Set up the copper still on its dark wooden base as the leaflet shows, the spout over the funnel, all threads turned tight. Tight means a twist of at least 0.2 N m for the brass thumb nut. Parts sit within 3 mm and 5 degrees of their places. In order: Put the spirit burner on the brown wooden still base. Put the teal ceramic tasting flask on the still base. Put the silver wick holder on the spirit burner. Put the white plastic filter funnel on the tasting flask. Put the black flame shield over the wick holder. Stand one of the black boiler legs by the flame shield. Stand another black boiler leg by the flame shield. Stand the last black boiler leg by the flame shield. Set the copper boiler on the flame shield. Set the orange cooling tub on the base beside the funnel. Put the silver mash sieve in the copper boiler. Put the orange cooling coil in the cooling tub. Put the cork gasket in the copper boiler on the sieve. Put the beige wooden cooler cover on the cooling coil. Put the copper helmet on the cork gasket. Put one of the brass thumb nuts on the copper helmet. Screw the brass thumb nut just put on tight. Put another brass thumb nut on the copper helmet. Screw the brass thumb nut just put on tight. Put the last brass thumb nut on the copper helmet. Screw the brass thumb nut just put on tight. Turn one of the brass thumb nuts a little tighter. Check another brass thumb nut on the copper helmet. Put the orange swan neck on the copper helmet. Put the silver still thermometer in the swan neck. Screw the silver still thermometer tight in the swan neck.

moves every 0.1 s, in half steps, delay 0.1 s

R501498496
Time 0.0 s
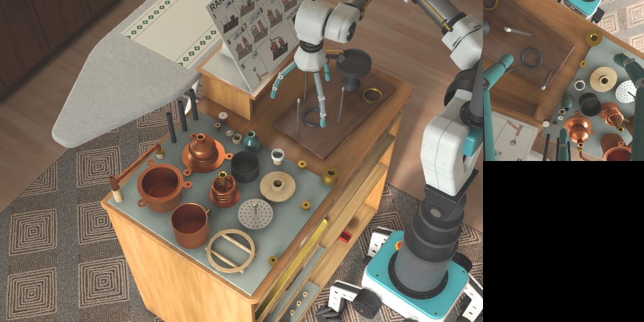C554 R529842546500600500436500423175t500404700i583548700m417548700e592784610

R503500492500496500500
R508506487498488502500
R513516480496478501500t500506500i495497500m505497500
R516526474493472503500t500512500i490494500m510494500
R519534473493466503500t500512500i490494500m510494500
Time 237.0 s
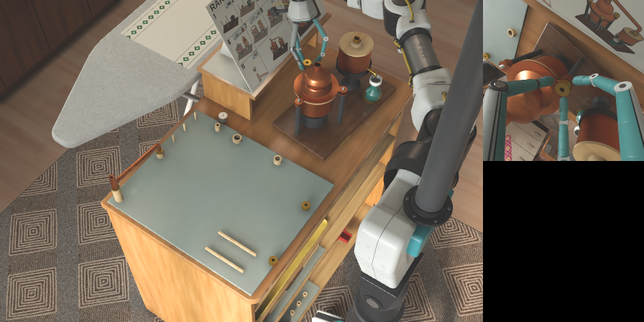C554 R532855593510593466541528587036t500475699i521512699m479512699e584770548

R501498496485348556500
R501496496485348556500
R501496496485348556500e492512499
R501498494485348554500
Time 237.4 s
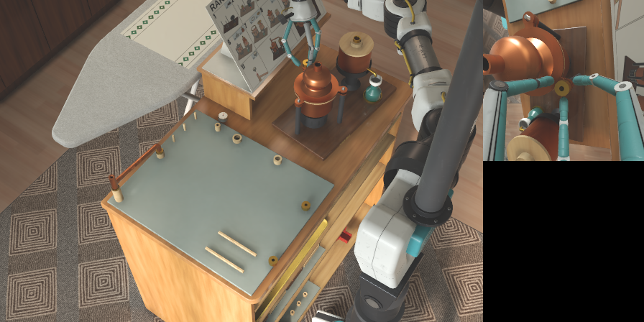C554 R532855593510593466456535583036t500475699i521512699m479512699e585772548

R501498496485348554500
R501496494485348554500e486510502
R501496496485348556500
R501496494485348556500
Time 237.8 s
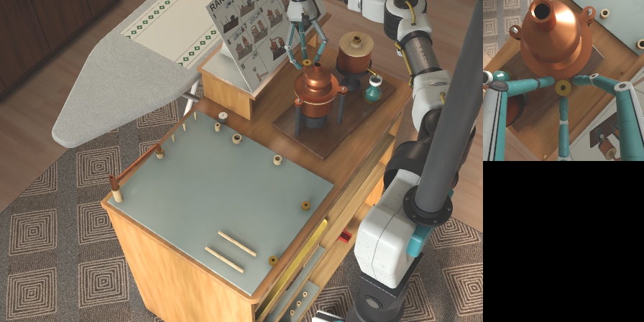C554 R532855593510593466403518519036t500475699i521512699m479512699e585773548

R501498496485348556500
R501498496485348554500e490512498
R501498496485348554500
R501496494485348554500
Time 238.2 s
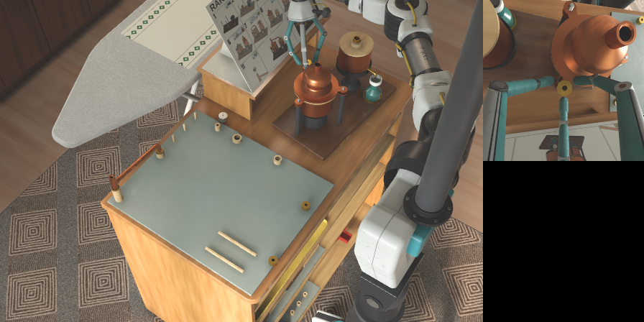C554 R532856593510594466419488442036t500475699i521512699m479512699e585774548

R501496494485348556500t500502500i498499500m502498500e490506500
R501496494485348556500t500507500i493496500m507496500
R501496496485356554500i495497500m505497500
R501496496489396539500t500504499i494496498m505497498
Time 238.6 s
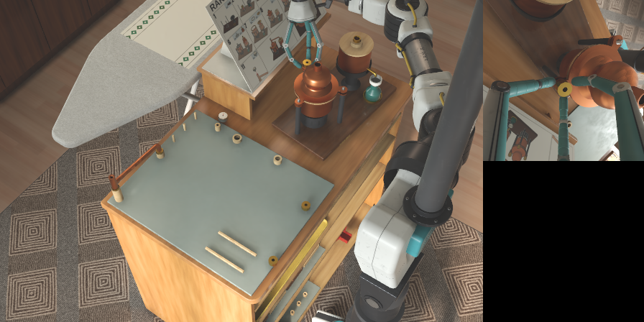C554 R532856593510593466492466406025t500481699i516510700m484509699e585775548

R501496496495450519500t500508497i489494496m510494496
R501496496503522492500t500512496i485491494m515492494
R501496496509580471500m515493495
R501496496514618456500t500509498e490494498
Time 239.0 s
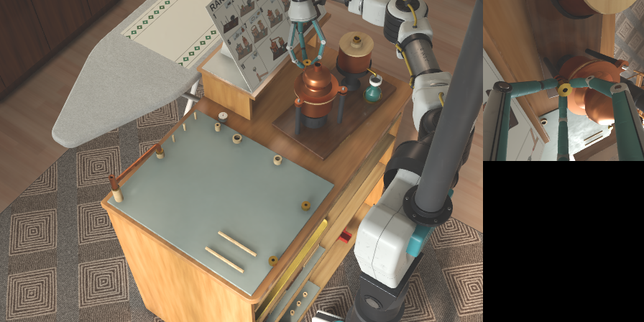C554 R532856593509593466500466406021t500483698i515508699m486508698e586776548

R501496496514638450500
R501496496515648446500i484492494m512493496
R503496494515652444500t500510497i483493494m511493497
R503496494514652443500e482494499
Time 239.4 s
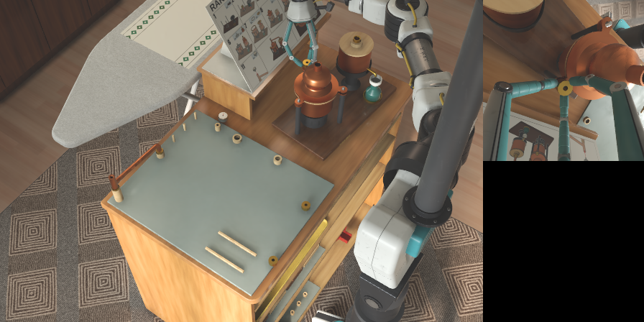C554 R532856593509594466428483433021t500483698i517507699m488508697e586775548

R503496494514652443500i482495494m509493497
R501496494514652443500
R501496494515652444500i481496493m509492497
R501496494515652444500e486496500
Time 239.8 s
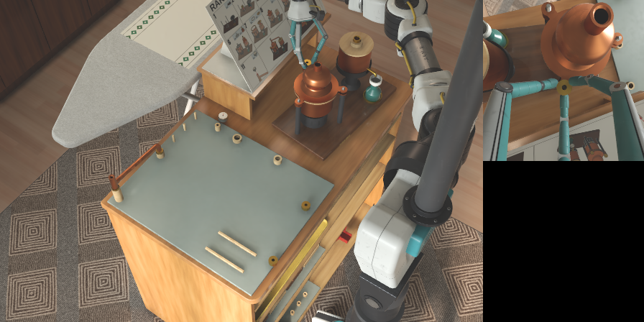C554 R532855594509594466401513507020t500483698i516507699m488508697e585773548

R501498494515652444500
R499498494515654444500t500508498i485497495m508495499e484490499
R499498494514654443500t500506498i488498497m506497500
R501498494514654443500m507498499
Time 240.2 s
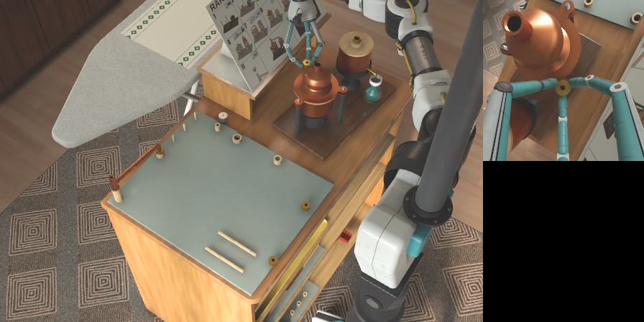C554 R532855593509594466445533577021t500482699i514508698m485507698e585772548

R501498496515652444500t500508497i489497497m511497497
R501498496515652444500t500510497i488496497m513495496e484494499
R501498496515652444500t500511496i487494496m515494495
R501498496515654444500
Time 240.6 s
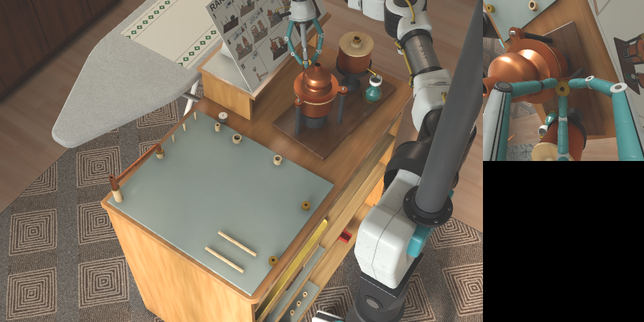C554 R532855593510594466529530591021t500483699i513508697m485508699e584770548

R501500496515654444500t500508498i491496498m511495496e484492499
R501500496515652444500t500502500i497498500m504498499
R501500496515644446500t500499501i501500501m500500499
R503498496511608461500t500498500i501501500m499500499
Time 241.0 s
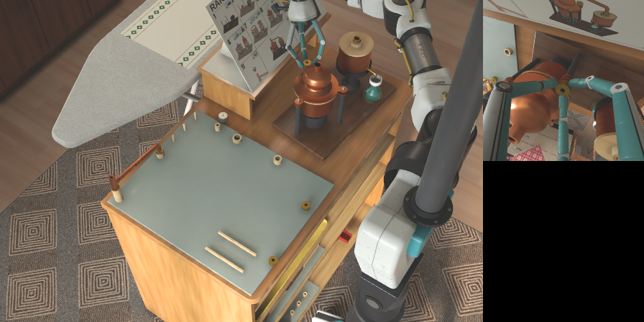C554 R532856593510594466591505540022t500482699i514508698m484510700e584768548

R501496494506564477500t500497500i501502500m498499499
Rt500496500i501502500m498500500
R501496494i501503500m497500500
Ri501502500m498501500
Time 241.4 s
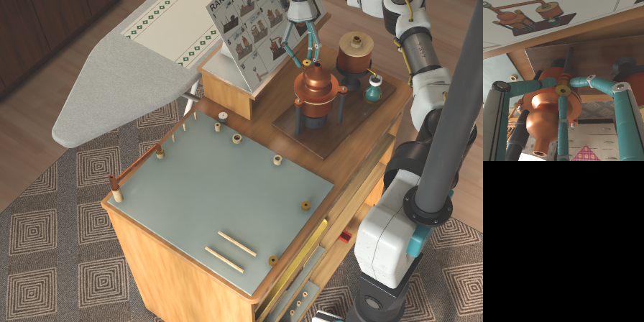C554 R532856593510593466599495514029t500479699i517510698m481510699e583768548

hold
R503496496500492502500t500499500i502500500m499502500
R503496496495454517500t500498500i502500501
R501496496490410533500i503501501e492506497
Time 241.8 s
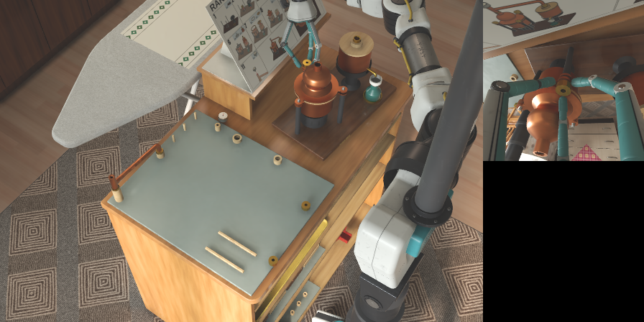C554 R532855593510593466598497519033t500477699i518511698m480512699e583768548

R501498494488374547500
R501498494487358553500
R501498494485350554500t500499501
R503498496485348556500e492512499
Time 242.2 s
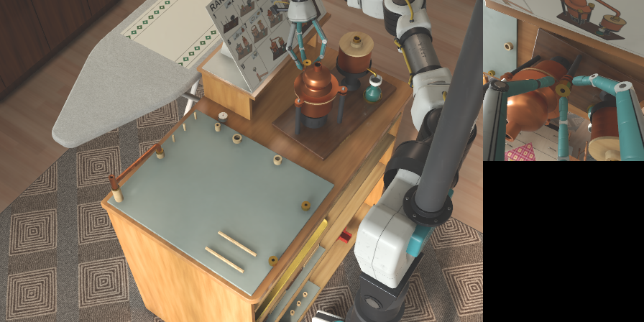C554 R532856593510594466560522577035t500476699i520512699m479512699e584770548

R503498494485348556500
R501496496485348556500
R501496494485348556500
R501496496485346556500
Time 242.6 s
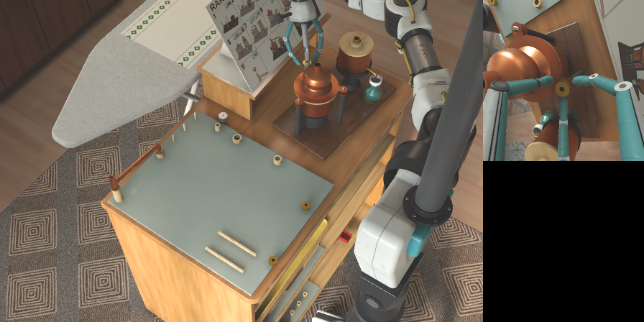C554 R532856593509593466477535591035t500475700i520512699m479512699e585771548

R501498496485348556500e490514498
R503498496485348556500
R503496494485348556500
R501496494485346556500e492510497
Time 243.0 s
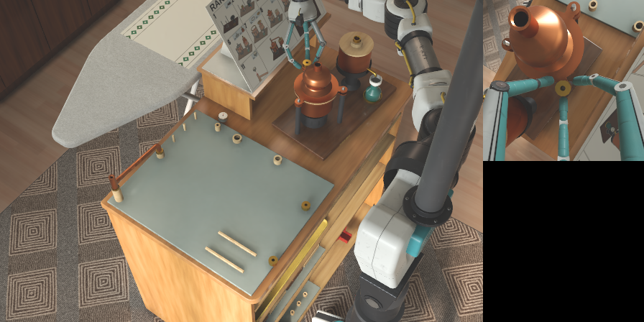C554 R532856593509593465411523539035t500475700i520512699m479512699e585773548

R501496494486346557500
R499496496486348557500
R501496496485348556500
R501498496485348554500e486512498
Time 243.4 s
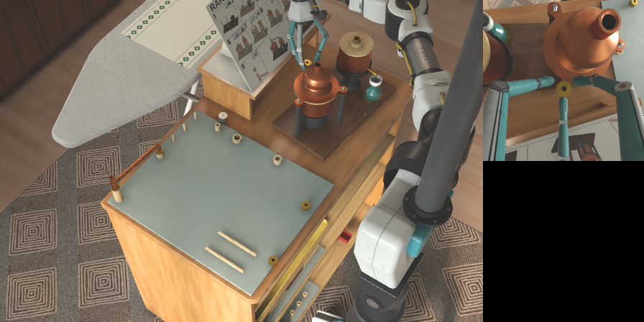C554 R532856593509593466409494459035t500475700i520512699m479512699e586774548

R501498496485346554500
R501496496486346557500t500504500i499499501m502499500
R501496496485346556500t500509500i494496501m507496500e488506498
R501496494485356554500t500502499i499499500m502499500
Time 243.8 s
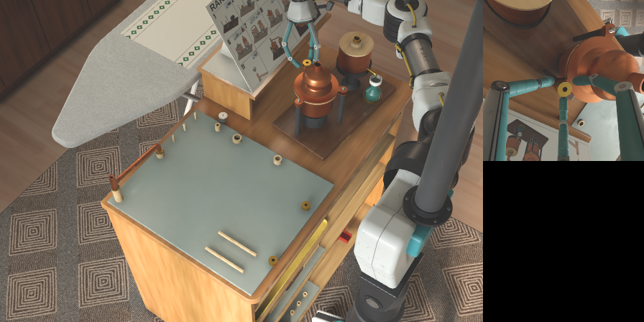C554 R532856593510593466473469409030t500480700i519511700m482511699e585776548

R501498494489396539500t500506498i492496498m508496498
R499496494495450519500t500509497i489494496m512494496
R501496496503520492500t500514496i484491494m516491494
R501496496509578471500
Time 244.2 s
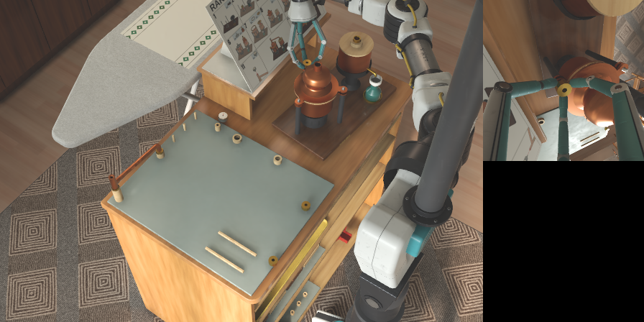C554 R532856593510593465514464408022t500483699i514509699m486509699e585776548

R501496496514618456500i487491495e488496500
R501496496515640448500i486491495m513490495
R503496496515648446500m511490496
R503496496515652444500e488496498
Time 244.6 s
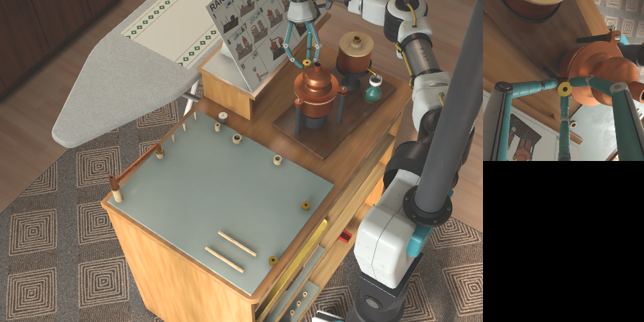C554 R532856593510593466446476420021t500483698i516507699m488510698e585775548

R503496494515652444500i483494494m509489497
R503496494515652444500t500509498i485495495m506490498
R503496494515652444500t500508498i487497495m504490498e486492500
R503496494515652444500t500510498i486496495m506489498
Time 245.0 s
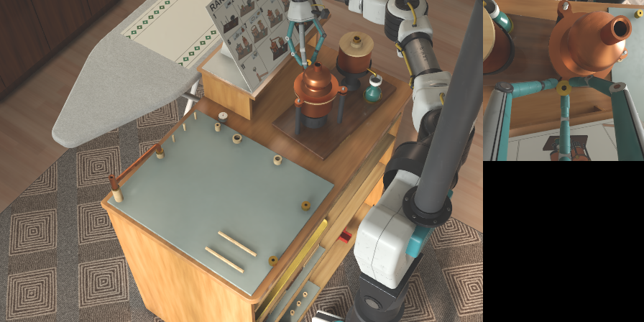C554 R532856593509594466401505485020t500483699i515508699m488510698e586774548

R503498494515652444500t500511496i485495494m507488497
R503498494515652444500t500512496m509488497
R503498494514654443500i486494495e480496501
R503498494514654443500m509488497
